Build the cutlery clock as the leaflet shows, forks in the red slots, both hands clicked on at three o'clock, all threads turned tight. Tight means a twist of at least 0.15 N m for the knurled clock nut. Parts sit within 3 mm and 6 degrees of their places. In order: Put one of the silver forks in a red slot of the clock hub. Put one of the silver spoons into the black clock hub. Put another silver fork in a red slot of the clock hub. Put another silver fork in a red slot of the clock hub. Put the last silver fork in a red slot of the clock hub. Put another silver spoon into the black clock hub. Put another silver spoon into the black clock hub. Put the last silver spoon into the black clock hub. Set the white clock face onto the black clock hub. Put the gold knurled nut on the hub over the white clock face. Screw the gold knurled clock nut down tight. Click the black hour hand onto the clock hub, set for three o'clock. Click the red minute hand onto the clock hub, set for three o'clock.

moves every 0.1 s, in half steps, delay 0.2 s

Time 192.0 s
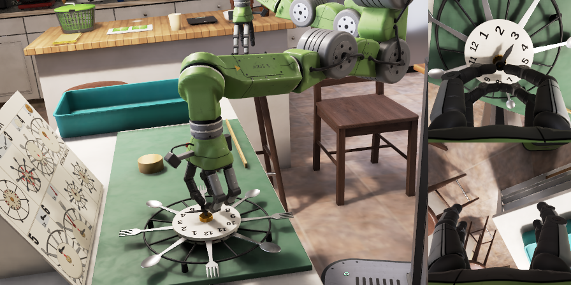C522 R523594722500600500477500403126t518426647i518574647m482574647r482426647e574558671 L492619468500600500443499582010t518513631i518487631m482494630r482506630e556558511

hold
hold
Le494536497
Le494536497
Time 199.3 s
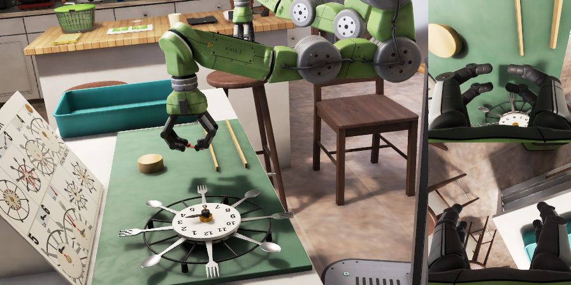C522 R523594722500600500477500403126t518426647i518574647m482574647r482426647e575558671 L479614537501600499595499468022t518519631i518481631m482481631r482519630e553567538

L482502602500608500500
L482502602502608499500
L481506601502608499500
L481516598503606501500
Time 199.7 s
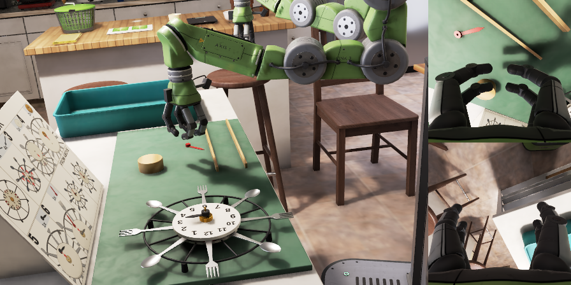C522 R523594722500600500477500403126t518426647i518574647m482574647r482426647e575558671 L474615559500600498546498411022t518519631i518481631m482481631r482519630e547569546

L485530587503594501500
L489542569503574501500
L492544545501548502500
L497538520501524502500
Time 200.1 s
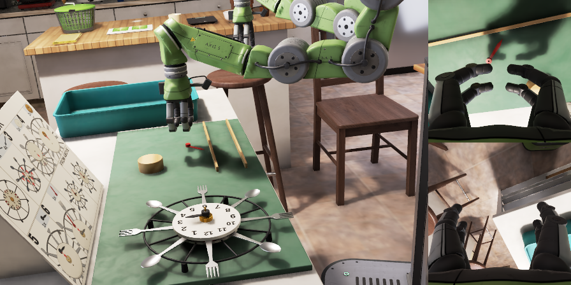C522 R523594722500600500477500403126t518426647i518574647m482574647r482426647e575558671 L470619579500600499477499403022t518519631i518481631m482481631r482519630e541571554

L499522503501508502500
L503510496
hold
hold
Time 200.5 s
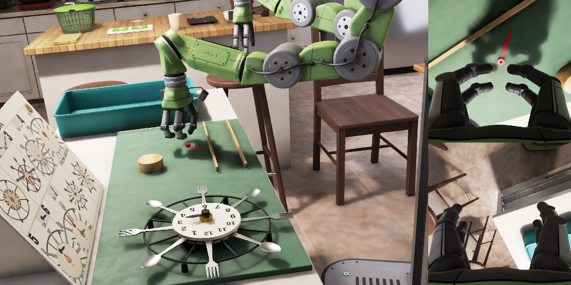C522 R523594722500600500477500403126t518426647i518574647m482574647r482426647e575558671 L469626583500600499461499408022t518519631i518481631m482481631r482519630e541574556

hold
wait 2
L502498495
hold
Le489532506
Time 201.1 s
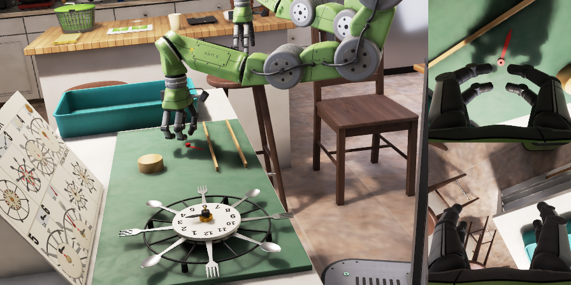C522 R523594722500600500477500403126t518426647i518574647m482574647r482426647e575558671 L469626583500600500462499408022t518519631i518481631m482481631r482519630e541574555

hold
hold
L499512498e496494500
L499524498502500499500
L500528496
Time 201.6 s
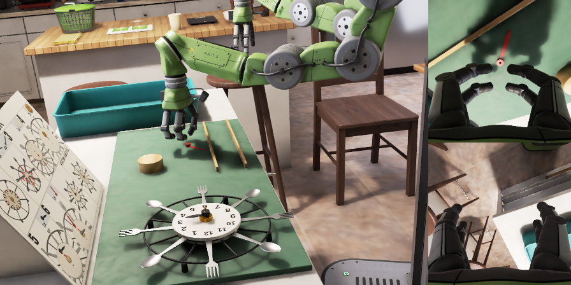C522 R523594722500600500477500403126t518426647i518574647m482574647r482426647e575558671 L469626583500600500462499408022t518519631i518481631m482481631r482519630e541574555

L501524497
L501512497
hold
hold
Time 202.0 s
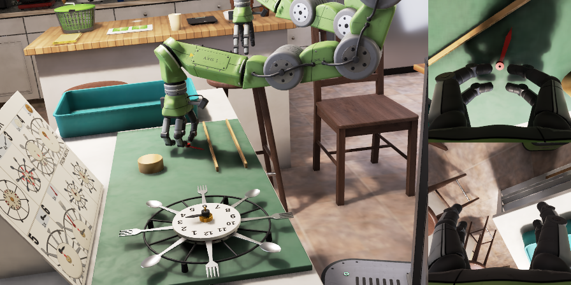C522 R523594722500600500477500403126t518426647i518574647m482574647r482426647e575558671 L469632583500600500462500408022t518519631i518481631m482481631r482519630e541575555

hold
Lt500496500i500505500m500505500r500495500
hold
Lt500496500i500506500m500505500r500495500
Lt500497500i500506500m500505500r500495500
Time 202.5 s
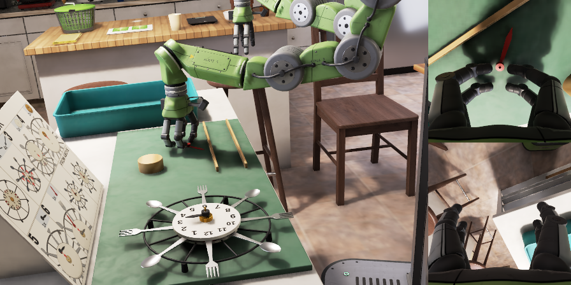C522 R523594722500600500477500403126t518426647i518574647m482574647r482426647e575558671 L469632583500600500462500408018t518517631i518483631m482483631r482517631e541575555

Lt500497500i500506500m500505500r500495500
Lt500497500i500506500m500505500r500495500
Lt500501500i500500499m500505500r500495500
Li500500499m500505500r500495500
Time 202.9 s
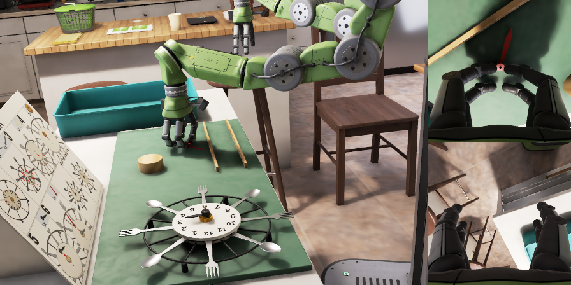C522 R523594722500600500477500403126t518426647i518574647m482574647r482426647e575558671 L469632583500600500462500408009t518514631i518488632m482489631r482511631e541575555

Lt500499499i500503498m500501499r500500499
Lt500496498i500507497m500503497r500497497
Lt500495498i500508497m500504497r500496497
hold
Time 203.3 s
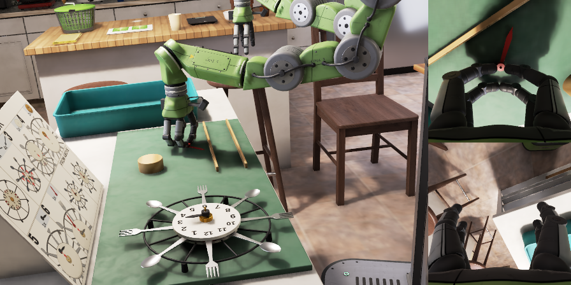C522 R523594722500600500477500403126t518426647i518574647m482574647r482426647e575558671 L469632583500600500462500408009t518514631i518489631m482493630r482508630e541575555

Lt500495498m500504498r500496498
Li500508496m500504498r500495498
Lt500494497i500509495m500505497r500495497
hold
Lt500493496i500511494m500507496r500494496
L501494497
L501480497t500492496i500512494m500508496r500492496
L502456495500502500500
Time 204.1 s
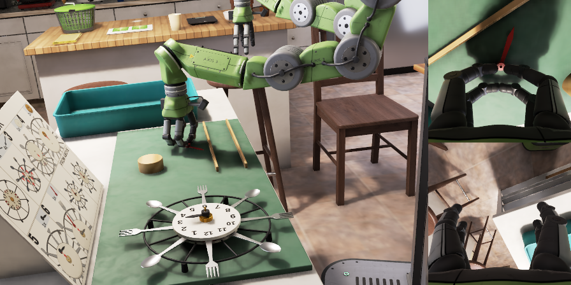C522 R523594722500600500477500403126t518426647i518574647m482574647r482426647e575558671 L469631583500600500462500408008t518513631i518490631m482494629r482506629e541575555

L504428486500504500500
L507414467500506500500
L512414437500512500500
L516428410500518500500
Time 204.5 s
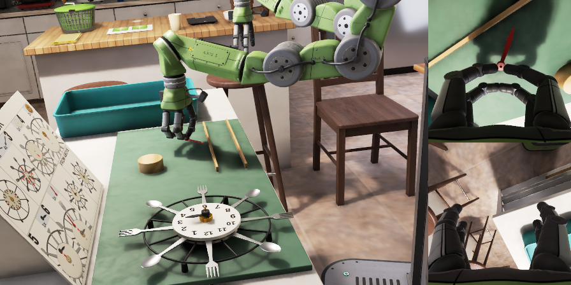C522 R523594722500600500477500403126t518426647i518574647m482574647r482426647e575558671 L469621581500600500460500408007t518513631i518490632m482494629r482506629e541570554

L519446386499524498500
L521468372499526498500
L522484366499528498500
L522494366499528498500
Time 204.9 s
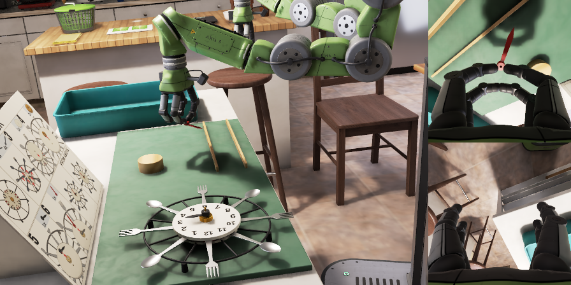C522 R523594722500600500477500403126t518426647i518574647m482574647r482426647e575558671 L472608562500600500448500415007t518513631i518490632m482494629r482506629e546567545

L522498366499528498500
L523500368499528498500
L523498368498528501500
L521498369498528501500
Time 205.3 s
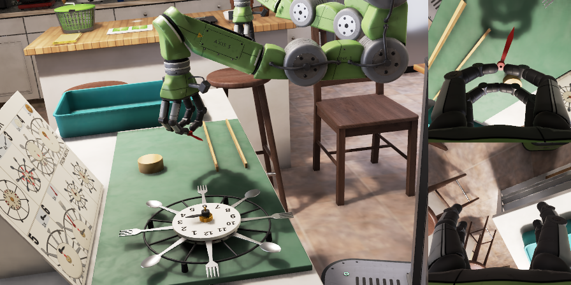C522 R523594722500600500477500403126t518426647i518574647m482574647r482426647e575558671 L476607535500600500432500426007t518513631i518490632m482494629r482506629e550569534

L523500368497526499500
L521498369497526499500
L521500369498528501500
L521502369498528501500
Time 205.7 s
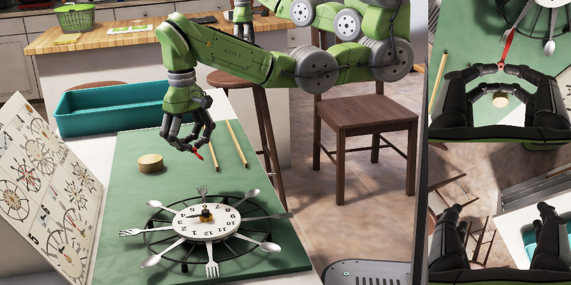C522 R523594722500600500477500403126t518426647i518574647m482574647r482426647e575558671 L481607508500600500419500441007t518513631i518490632m482494629r482506629e551571524

L522508371500526500500
L522512382498524501500
L517520403498520501500
L512526433498514501500
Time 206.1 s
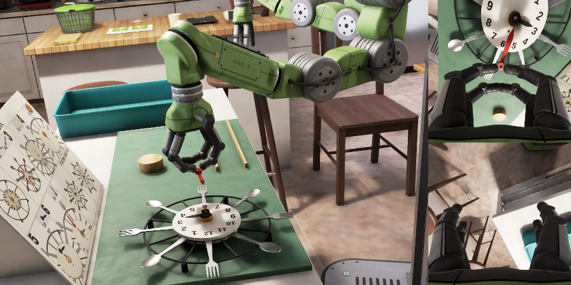C522 R523594722500600500477500403126t518426647i518574647m482574647r482426647e575558671 L485608482500600501409500458007t518513631i518490632m482494629r482506629e549573513

L508528464497508499500i500512492m500508495
L504524486
L502516499498500501500
L501506502
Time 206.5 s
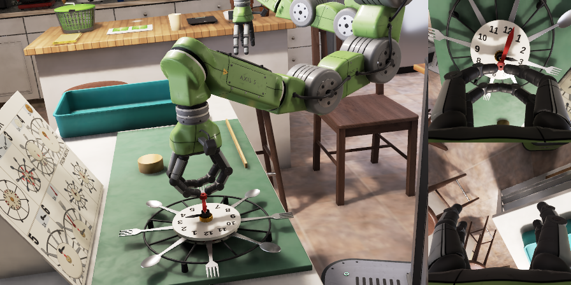C522 R523594722500600500477500403126t518426647i518574647m482574647r482426647e575558671 L487613469500600500406500466007t518513631i518490632m482494629r482506629e548577508

hold
hold
hold
hold
L501498502
